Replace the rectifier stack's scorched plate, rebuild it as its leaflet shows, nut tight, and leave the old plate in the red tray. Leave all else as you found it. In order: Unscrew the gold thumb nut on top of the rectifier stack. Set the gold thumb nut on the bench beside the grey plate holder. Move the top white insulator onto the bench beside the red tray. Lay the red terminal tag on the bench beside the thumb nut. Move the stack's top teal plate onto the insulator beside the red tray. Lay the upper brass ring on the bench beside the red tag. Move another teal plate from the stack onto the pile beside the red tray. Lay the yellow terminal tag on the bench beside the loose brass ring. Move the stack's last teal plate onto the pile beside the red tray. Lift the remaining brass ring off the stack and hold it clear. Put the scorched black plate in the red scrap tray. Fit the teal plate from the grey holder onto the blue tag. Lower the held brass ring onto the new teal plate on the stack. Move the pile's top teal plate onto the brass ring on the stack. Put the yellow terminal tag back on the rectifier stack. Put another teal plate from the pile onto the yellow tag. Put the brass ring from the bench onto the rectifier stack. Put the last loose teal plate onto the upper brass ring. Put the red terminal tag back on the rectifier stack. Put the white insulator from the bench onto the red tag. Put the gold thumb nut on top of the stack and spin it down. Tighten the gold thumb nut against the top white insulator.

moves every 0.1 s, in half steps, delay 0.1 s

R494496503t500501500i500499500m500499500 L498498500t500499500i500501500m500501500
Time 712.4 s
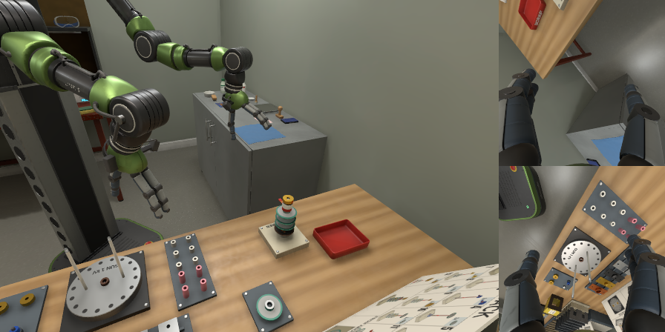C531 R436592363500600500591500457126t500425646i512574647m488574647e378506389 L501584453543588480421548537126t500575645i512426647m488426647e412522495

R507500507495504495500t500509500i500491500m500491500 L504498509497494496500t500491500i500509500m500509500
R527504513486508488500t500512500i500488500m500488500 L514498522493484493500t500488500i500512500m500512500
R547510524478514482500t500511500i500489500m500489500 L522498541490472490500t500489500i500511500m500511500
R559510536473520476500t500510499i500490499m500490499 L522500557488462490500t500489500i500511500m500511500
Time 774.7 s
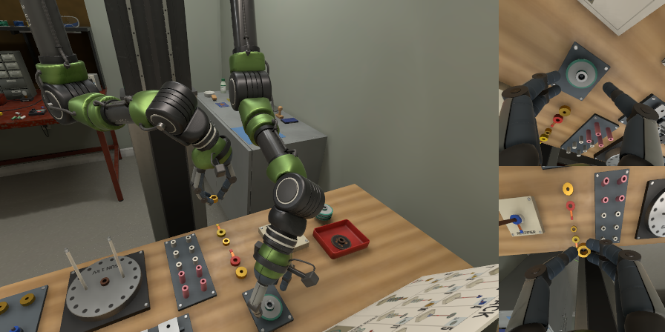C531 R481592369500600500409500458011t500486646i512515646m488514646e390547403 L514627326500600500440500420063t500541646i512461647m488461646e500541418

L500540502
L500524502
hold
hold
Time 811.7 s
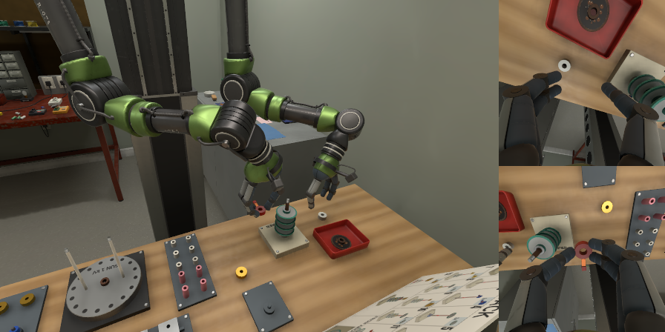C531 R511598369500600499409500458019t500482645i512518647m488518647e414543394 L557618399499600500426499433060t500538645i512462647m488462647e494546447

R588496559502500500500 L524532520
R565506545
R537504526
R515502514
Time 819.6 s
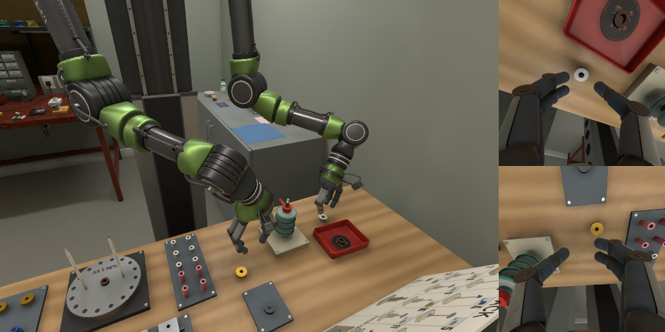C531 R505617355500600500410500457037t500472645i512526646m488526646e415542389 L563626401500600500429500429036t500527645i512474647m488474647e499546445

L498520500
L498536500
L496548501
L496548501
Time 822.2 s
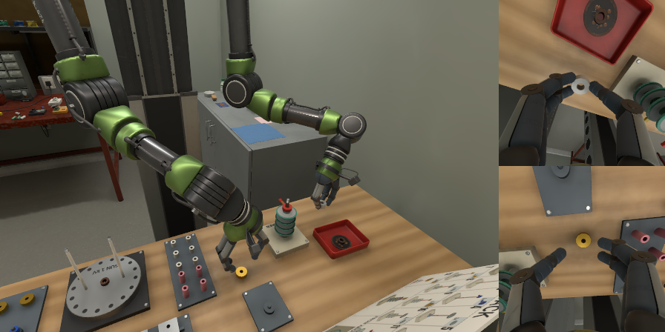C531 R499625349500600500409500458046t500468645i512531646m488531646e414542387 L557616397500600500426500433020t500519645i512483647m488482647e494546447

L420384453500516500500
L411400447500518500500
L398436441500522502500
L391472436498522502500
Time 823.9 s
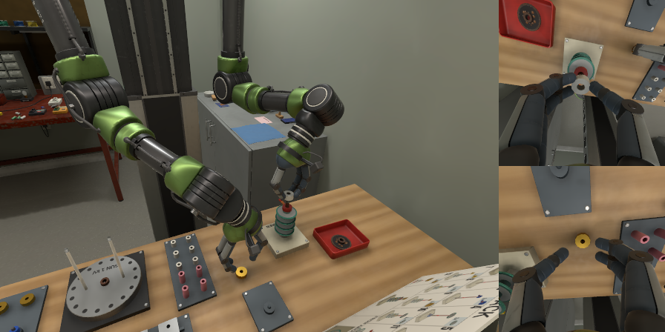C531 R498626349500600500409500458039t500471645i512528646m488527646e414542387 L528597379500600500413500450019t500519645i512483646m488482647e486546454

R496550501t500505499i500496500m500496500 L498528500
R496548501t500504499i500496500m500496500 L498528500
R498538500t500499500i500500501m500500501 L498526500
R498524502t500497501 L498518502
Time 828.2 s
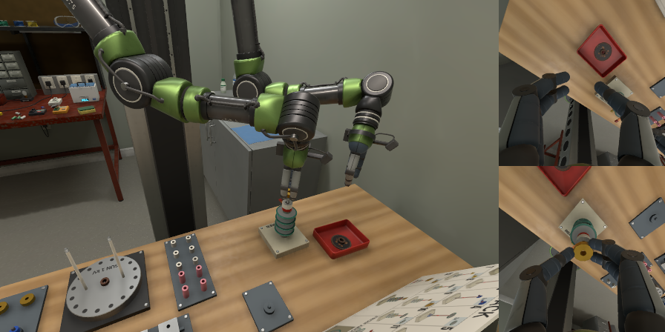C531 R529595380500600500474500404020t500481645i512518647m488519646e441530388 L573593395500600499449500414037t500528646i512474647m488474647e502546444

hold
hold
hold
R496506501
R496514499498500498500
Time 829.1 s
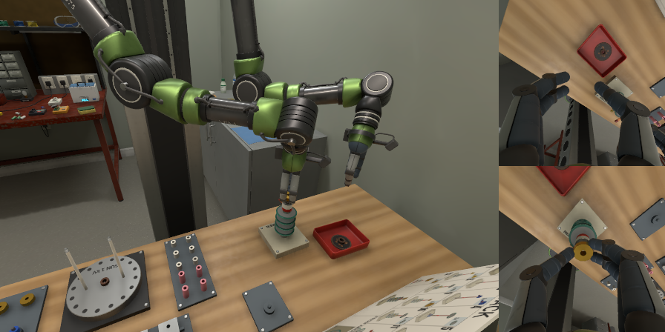C531 R528598380500600500474500403020t500481645i512518647m488519646e441530388 L573592395500600499449500414037t500528646i512474647m488474647e502546444

R498508500500530500500
R498504500500560500500
R498502500500590500500
R498502500500612500500
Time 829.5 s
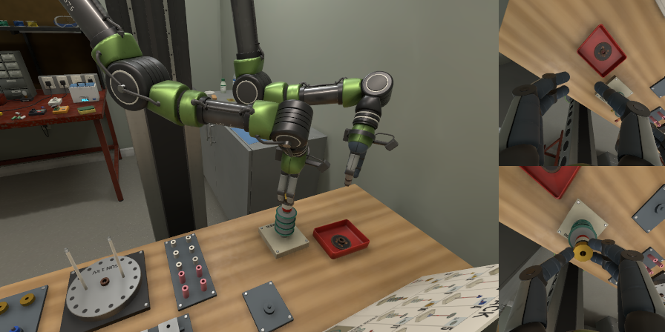C531 R528600380500600499456499410020t500481645i512518646m488519646e439531388 L573592395500600499449500414037t500528646i512474647m488474647e502546444

R498502498500628498500
R498500498500632498500
R498500500501600496500
R498500500501558496500
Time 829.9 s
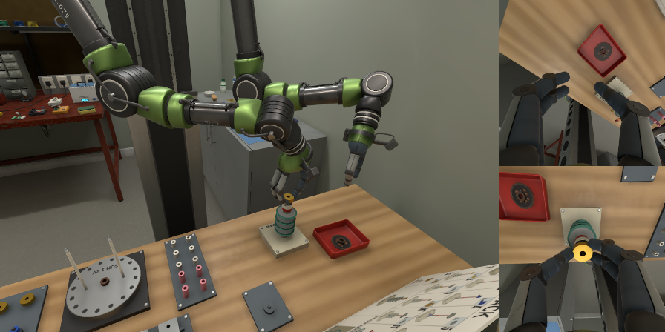C531 R528600380498600499409498458020t500481645i512517646m488518646e430537393 L573593395500600499449500414037t500528646i512474647m488474647e502546444

L498498500
hold
hold
hold
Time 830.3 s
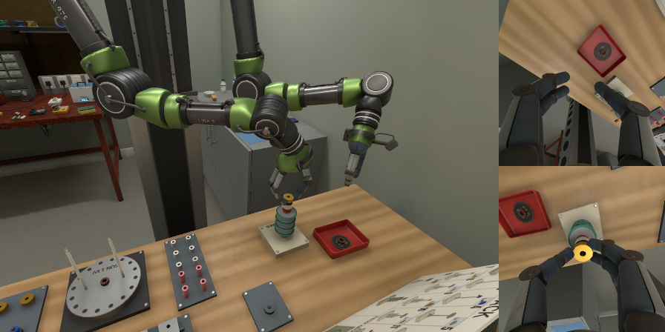C531 R528600380500600500403500474020t500481645i512517646m488518646e427538394 L573592395500600499449500414037t500528646i512474647m488474647e503546444

hold
Rt500504499i500497499m500497499
R495500497500498500500t500499500i500499500m500499500
R487500474500484500500t500498500i500501500m500501500
R474502448500470500500t500497500i500503500m500503500
R454502439500460500500t500498500i500505500m500504500
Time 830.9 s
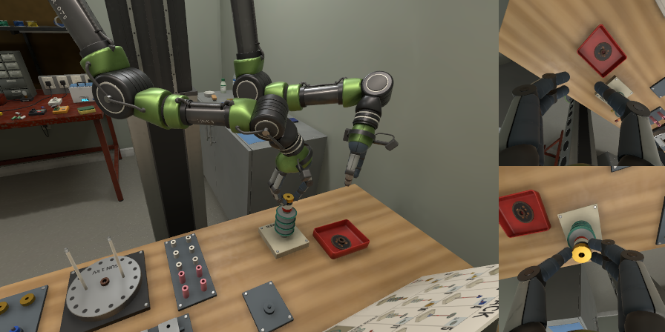C531 R528600378500600500405500470024t500477645i512518646m488519646e427538394 L573592395500600499449499414037t500528646i512474647m488474647e503546444

R435502453500460500500t500497499i500508500m500506500
R426502497500470500500t500498499m500505500
R436500542
R476500571t500498500m500502500
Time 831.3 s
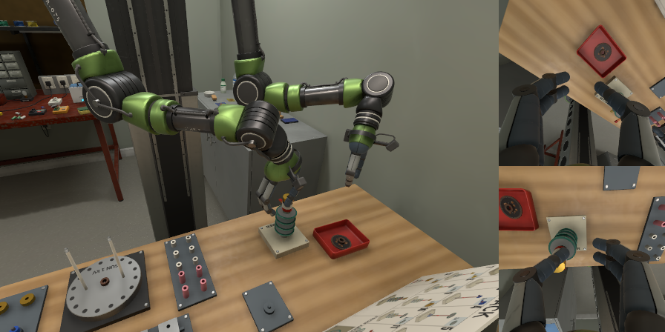C531 R519600371500600500412500453034t500474645i512525647m488525646e423540392 L573593394500600500449500414037t500528646i512474647m488474647e502546444

R520500576i500501500 L497498505500500500500
R555500543t500493502
R567500502t500492502
R554500460t500492502
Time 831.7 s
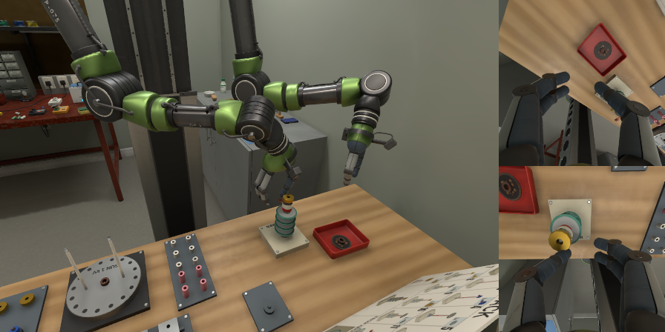C531 R521600381500600500413500451035t500474645i512526647m488526646e421541395 L572592395500600499449500414037t500528646i512474647m488474647e502546444

R528498432 L502500498
R480498435
R443496455t500502500
R427498503t500504500
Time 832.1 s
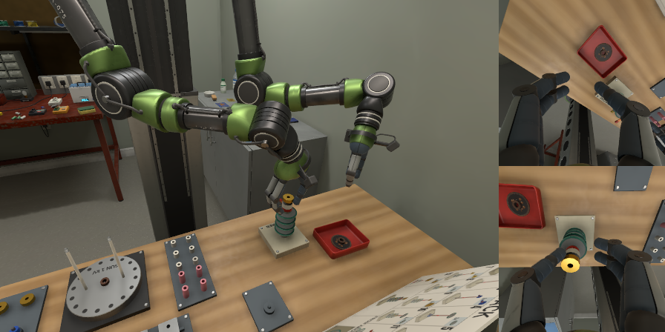C531 R525601372500600500413500451042t500467646i512526647m488526646e428538391 L574593394500600500449500414037t500528646i512474647m488474647e503546444

R437498546t500506499
R475500576t500506499
R518502578
R555502543
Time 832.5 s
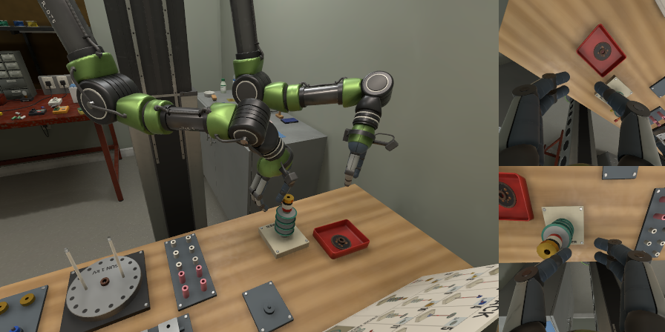C531 R517600377500600500413500451032t500477644i512526647m488526646e419542394 L573592395500600500449500414037t500528646i512474647m488474647e502546444

R567502502t500494501
R556500459t500493501
R532496429t500493501
R483498430
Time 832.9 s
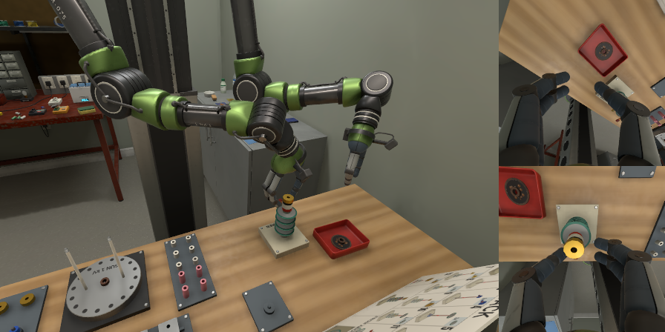C531 R526601378499600500413499450040t500469646i512526647m488526646e427539393 L573593396500600499450499414037t500528646i512474647m488474647e503546444

R442498451t500502500
R425498501t500503500
R434498549t500504500
R477498575t500503500
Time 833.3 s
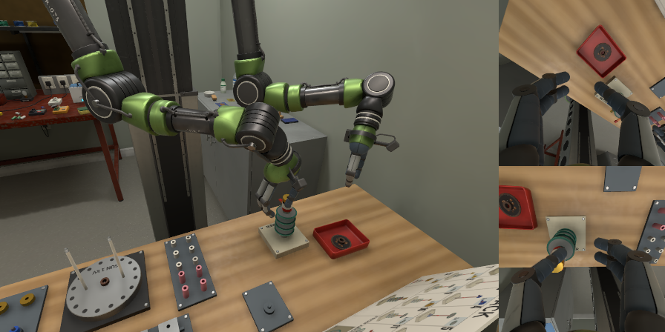C531 R519601371500600500413500451038t500471646i512526647m488526646e423540391 L573593394500600500449500414037t500528646i512474647m488474647e503546444

R524500577
R560500542
R571502499
R557500457t500496501
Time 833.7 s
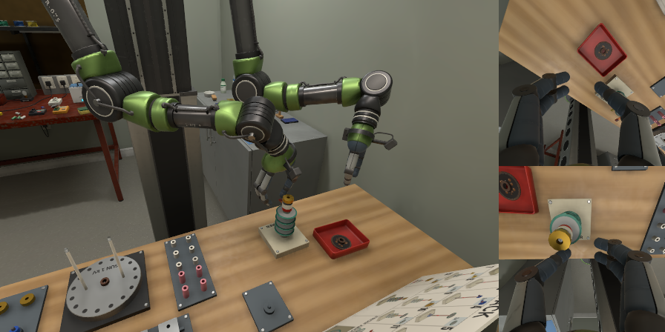C531 R521601381500600500413500451034t500475645i512526647m488526646e421541395 L573592395500600500449500414037t500528646i512474647m488474647e503546444

R530498430t500496500
R481498430
R440498452t500502499
R423498502t500503500
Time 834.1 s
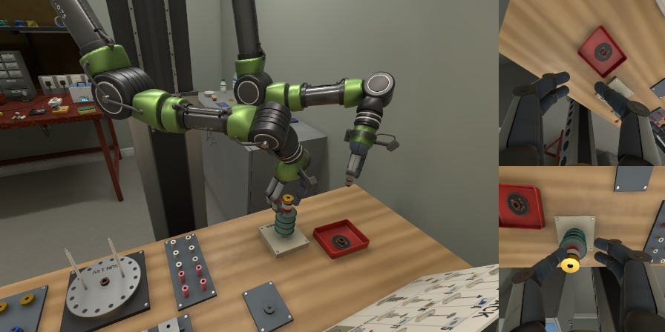C531 R525601372500600500413500451040t500469646i512526647m488526646e428538391 L574593394500600500449500414037t500528646i512474647m488474647e503546444

R434498551
R477498577t500503500
R524500579
R562500542
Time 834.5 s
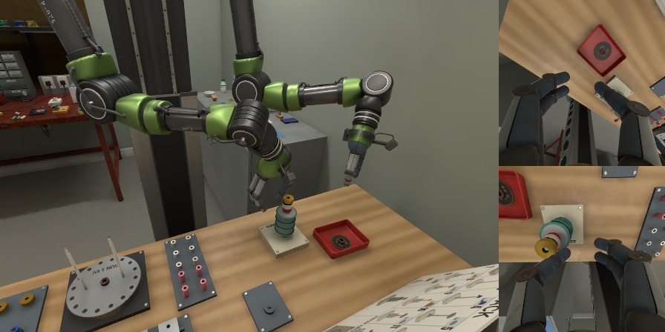C531 R516601377500600500413500451034t500475645i512526647m488526646e418542394 L573592395500600500449500414037t500528646i512474647m488474647e502546444

R573500499t500498500
R557500455
R528498428t500498500
R477498429
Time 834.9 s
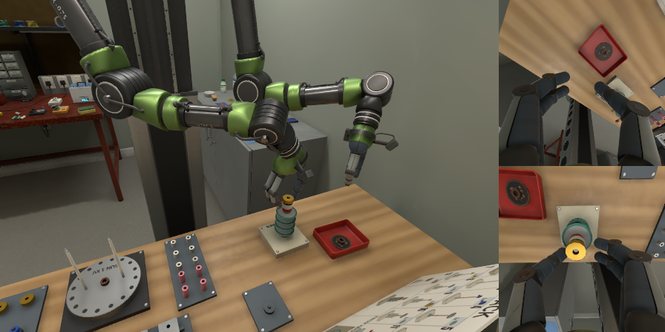C531 R527601378499600500413499450039t500470646i512526647m488526646e427538393 L574593395500600500449500414037t500528646i512474647m488474647e503546444

R436498451t500502500
R421498502t500502500
R432498551
R477498577t500502500
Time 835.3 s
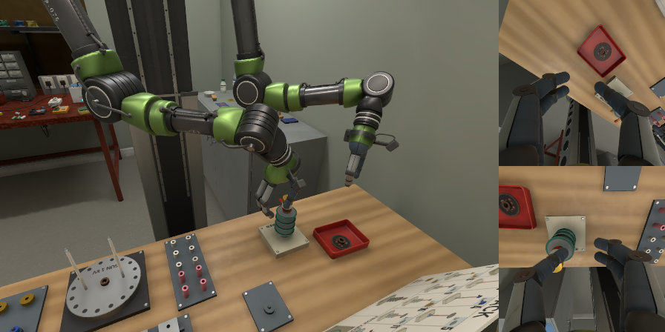C531 R518601371500600500413500451037t500472645i512526647m488526646e423540391 L573592394500600500449500414037t500528646i512474647m488474647e503546444

R524500579
R563500544500492500500t500498500
R577500498500486500500
R563498456500474500500t500497500 L500500498
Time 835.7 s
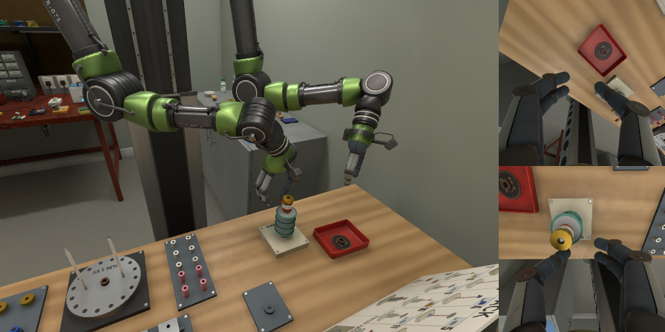C531 R522601382500600500414500449035t500474645i512526647m488526646e421541395 L573592395500600500449500414037t500528646i512474647m488474647e503546444

R537496426500462498500
R496496419500454498500
R459496432500450498500t500501500
R436498471500448500500
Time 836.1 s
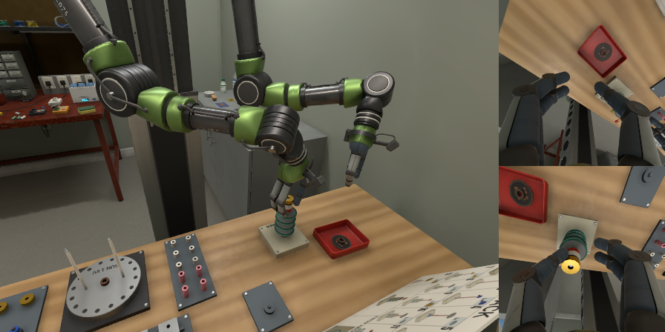C531 R527602371500600500426500432038t500471645i512526647m488526646e433535389 L573593394500600500449500414037t500528646i512474647m488474647e503546444

R433498512500448500500
R461498552500448500500
R495500572500448500500
R540498566500448500500
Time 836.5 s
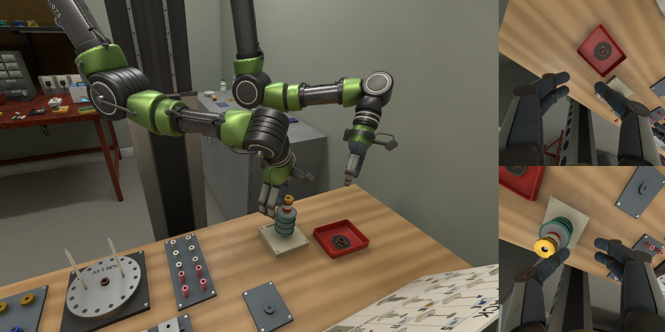C531 R518601372501600500449500414035t500473645i512526647m488526646e429537388 L573592395500600500449500414037t500528646i512474647m488474647e502546444

R566498549500450502500
R558496528500464502500
hold
hold
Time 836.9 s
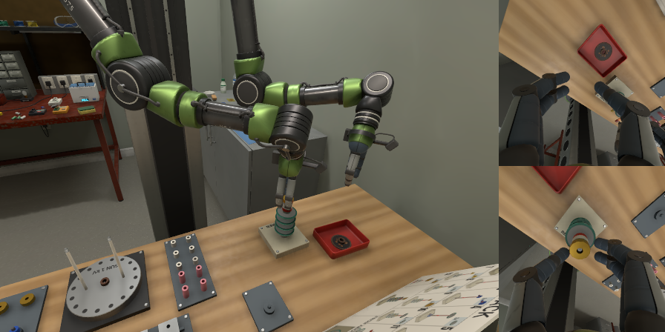C531 R527601380500600499472499404036t500472645i512526647m488526646e440531388 L573593395500600500449500414037t500528646i512474647m488474647e503546444

R498498502
hold
hold
hold
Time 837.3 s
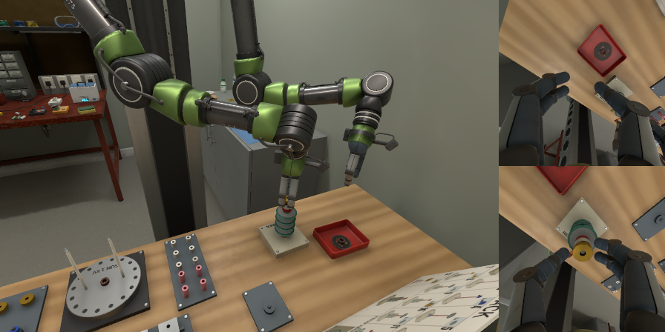C531 R528601380500600500474500404036t500472645i512526647m488526646e442530388 L573592395500600500449500414037t500528646i512474647m488474647e502546444

R515498473500516500500
R523498445500532500500
R498498423500544498500
R458500424500548498500
